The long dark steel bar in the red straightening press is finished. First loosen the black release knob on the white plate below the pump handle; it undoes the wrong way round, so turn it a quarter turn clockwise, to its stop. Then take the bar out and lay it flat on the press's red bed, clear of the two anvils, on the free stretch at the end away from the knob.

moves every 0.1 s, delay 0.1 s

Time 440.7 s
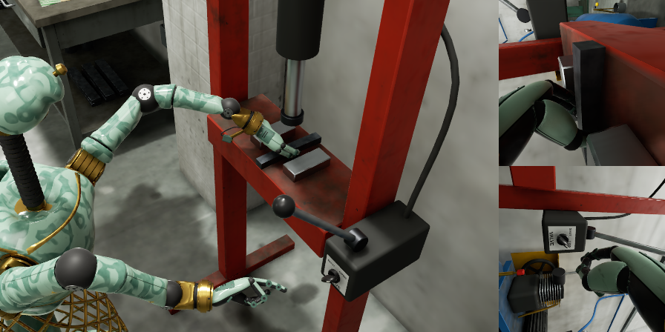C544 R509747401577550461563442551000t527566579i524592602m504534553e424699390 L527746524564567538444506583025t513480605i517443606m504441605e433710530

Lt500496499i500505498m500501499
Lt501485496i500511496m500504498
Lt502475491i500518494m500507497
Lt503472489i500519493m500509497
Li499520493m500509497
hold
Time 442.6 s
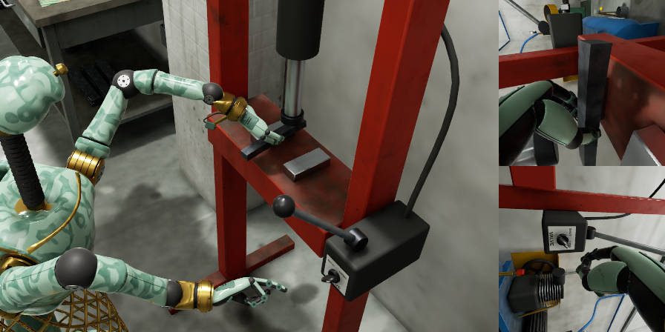C544 R509747401577549460563442551000t527566579i524592602m504534553e423699390 L516733521563567539444505583020t515477604i518445606m503445605e422699530

hold
hold
hold
L496496498
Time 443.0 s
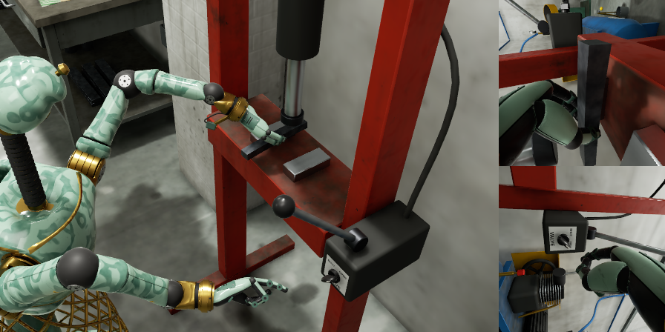C544 R509747401577550461563442552000t527566579i524592602m504534553e423699390 L517733521563567539444505583020t515477604i518445606m503445605e422699530

L496496499t498473489i499520492
hold
hold
hold
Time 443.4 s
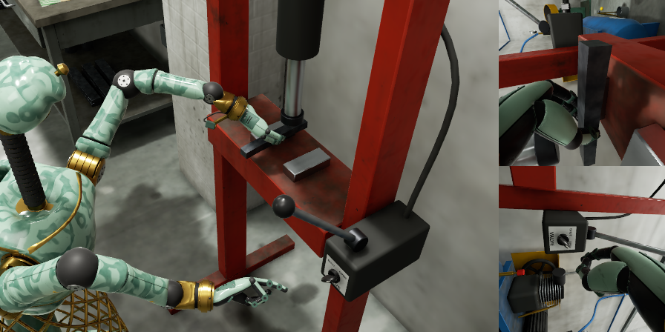C544 R509747401577550460563442551000t527566579i524592602m504534553e423699390 L516732521563567539444505583020t514477604i518445606m503444605e422699530

L488497510
L480498520500501500500e489516519
L480498521e492534528
L483498520e498542526
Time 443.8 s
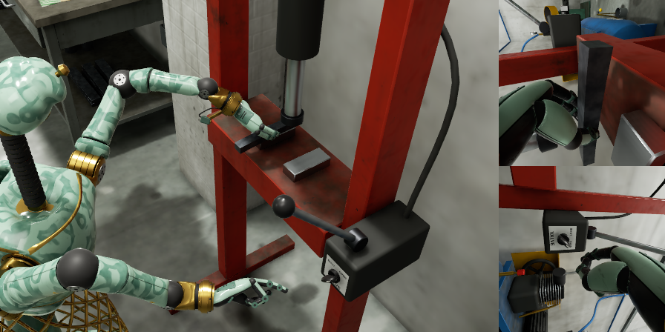C544 R509747401577550461563442552000t527566579i524592602m504534553e423699390 L512732526564567538445505583020t513477604i518445606m503444605e418702535

L485498520e499537518
L485498518e499531512
L480498524e496533511
L476499533e494532509
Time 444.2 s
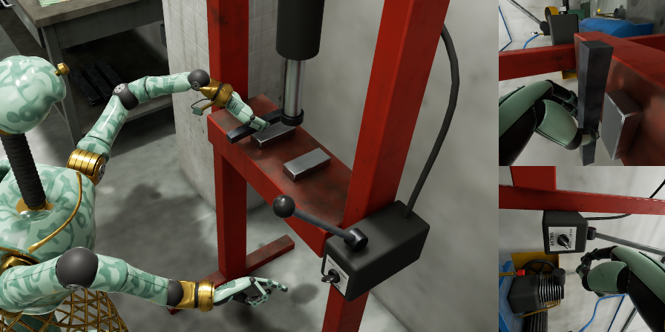C544 R509747401577550461563442552000t527566579i524592602m504534553e423699390 L506732536564567538445506583020t513477604i518445606m503444605e416719544

L481504539e498524505
L489510540e500511501
L497515533
L501516524501499500500
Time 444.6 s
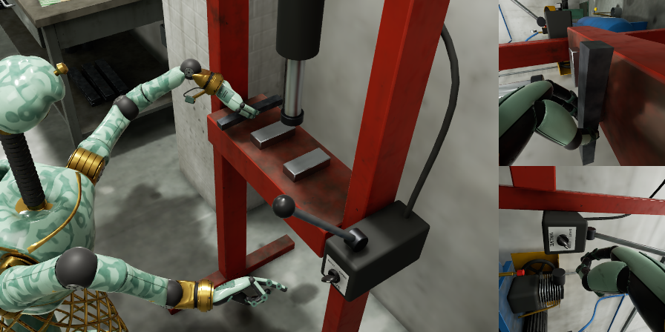C544 R509747401577549461563442552000t527566579i524592602m504534553e423699390 L500736553564567537445506583020t512477604i519445606m503444605e414731547

L501517514
L500514506
L498511501
L498509500
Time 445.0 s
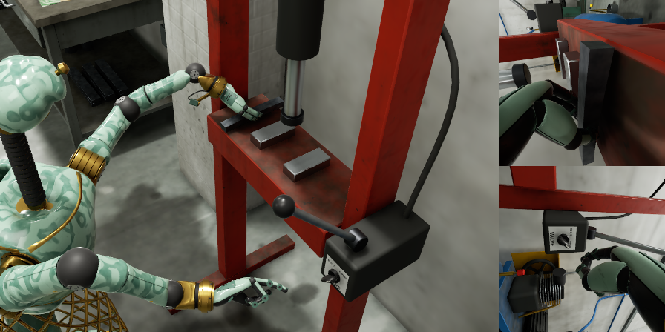C544 R509747401577550461563442551000t527566579i524592602m504534553e424699389 L502744560564567538444505583020t512477604i519445606m503444605e414732547

L497504498
hold
hold
L497498498
hold
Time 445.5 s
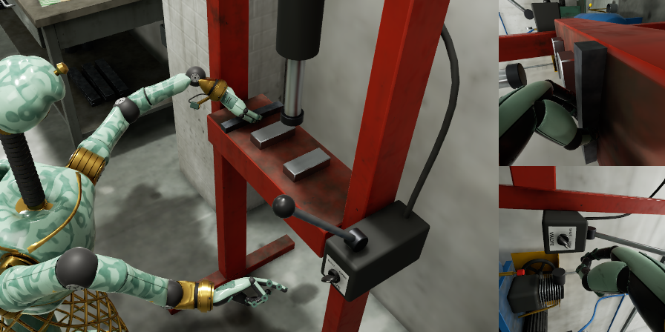C544 R509747401577550460563442551000t527566579i524592602m504534553e424699389 L503746560564567538444505583020t512477604i518445606m503444605e414733547

L497500498t501478492i499516494m501508497
L498499498t500491498i499506498m500503499
L498498498t500501500i500499500m500499500
Lt499502500i500498500m499498500
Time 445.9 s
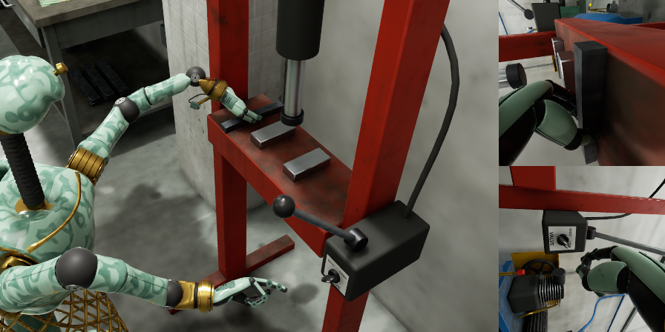C544 R509747401577549461563442551000t527566579i524592602m504534553e424699390 L503746560564567538444505583021t513478604i518445606m504444605e414732547

Lt499502500i500497500m500496500
L497499498t499503500i500496500m500496500
Lt500510500i500489500m500489500
Lm500492500
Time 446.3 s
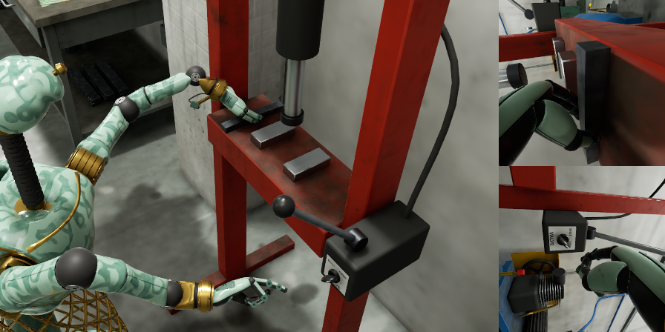C544 R509747401577550461563442551000t527566579i524592602m504534553e424699390 L503745560564567539444505583028t512481605i518442606m503440605e414732547

L497499498t500501500i500498500m500499500
L494491496t500502500i499497500m500498500
L489480493t500502500
R498499499 L485470490t500504500i500496500m500496500
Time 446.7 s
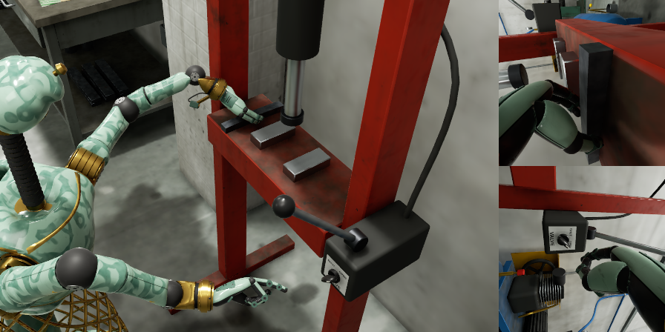C544 R509747401577550460563442551000t527566579i524592602m504534553e424699390 L502744559564567539444505583040t512487605i518434606m503434605e414732547

L483463489t500502500m500498500
L483462489t500503500i500497500m500497500
L485465489t500503500
L488471491m500498500
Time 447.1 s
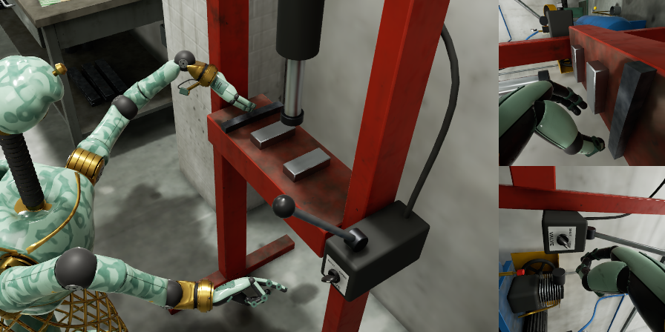C544 R509747401577549460563442551000t527566579i524592602m504534553e424699390 L496729555564567539444505583047t512491605i518430606m503430605e414730547

L490478494e505492497
L493487496e504496498
hold
hold
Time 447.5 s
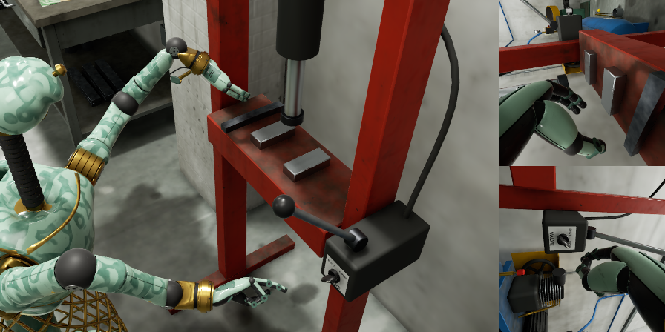C544 R509747401577550460563442551000t527566579i524592602m504534553e424699390 L492720553563567539444505583051t512493605i518429606m503429605e415726546

hold
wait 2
L499500499
L500500500
hold
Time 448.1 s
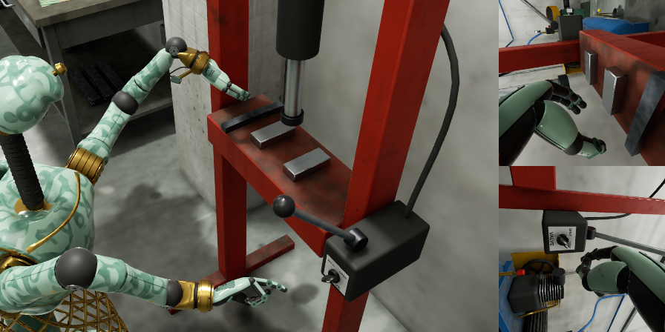C544 R509747401577550461563442551000t527566579i524592602m504534553e424699390 L492720553564567539444505583051t512493605i518429606m503429605e415726546

L499500499
hold
hold
hold
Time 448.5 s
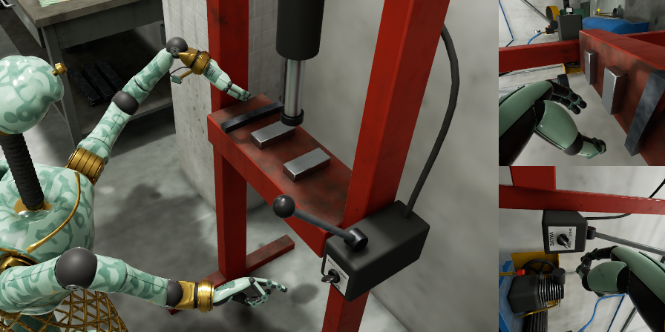C544 R509747401577550460563442551000t527566579i524592602m504534553e424699390 L492720553563567539444505583051t512493605i518429606m503429605e415726546

hold
hold
hold
hold
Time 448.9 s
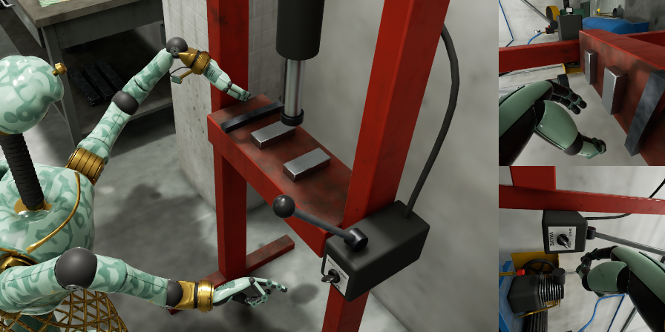C544 R509747401577550460563442551000t527566579i524592602m504534553e424699390 L492720553564567539444505583051t512493605i518429606m503429605e415726546

done
